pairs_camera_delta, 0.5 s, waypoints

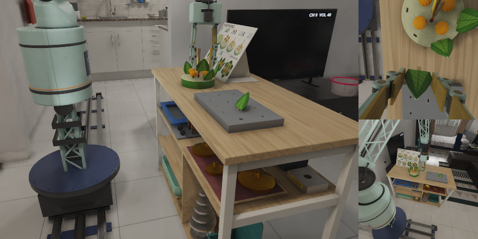R 102 -242 1164, -2 95 32, 99 -3 15, 60. Camera 1119, 0 -92 -40

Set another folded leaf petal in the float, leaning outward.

position x=-38 y=-20 z=+66 rotation rx=-2.4 ry=+30.0 rz=+11.5 grip=-10
